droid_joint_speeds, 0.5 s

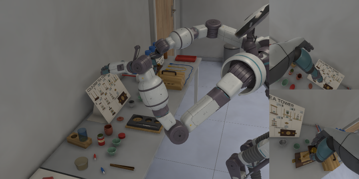R joints 130 6 -98 85 64 -86 92, 796 185 280, -1 -1 -100, 98 -21 0, 37, tips 21 28 153, 34 85 155, 9 86 155. L joints 56 48 42 112 50 -94 67, 618 671 519, 76 -44 -49, -51 -86 -1, 119, tips 21 14 152, 30 -130 154, 6 -130 154. Torso joints 413. Base. Camera -613 1602 1189, 67 -58 -47, -68 -72 -8

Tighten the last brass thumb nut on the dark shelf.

[-0.14, 0.29, 0.17, 0.03, 0.43, 0.83, -1.84, 0.70, 0.000, 0.000, 0.000, 0.000, 0.000, 0.000, 0.000, 0.000, 0.000, 0.00, 0.00, 0.00, 0.00, 0.00, 0.00, 0.00, 0.00, 0.000, 0.000, 0.000, 0.000, 0.000, 0.000, 0.000, 0.000, 0.000, -0.001, 0.000, 0.000, 0.000]
